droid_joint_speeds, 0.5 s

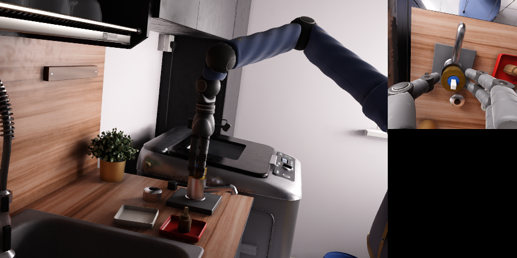R joints 129 42 -125 117 -70 21 63, 679 -257 123, -1 1 -100, -11 99 1, 55, tips 0 -39 176, 15 38 178, -15 38 178. Torso joints 636. Camera 400 975 490, 24 -95 -19, -96 -26 11

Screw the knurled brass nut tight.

[0.05, -0.04, -0.08, 0.00, 0.06, 0.02, -1.75, 0.64, 0.000, 0.000, 0.000, 0.000, 0.000, 0.000, 0.000, 0.000, 0.000, 0.002]
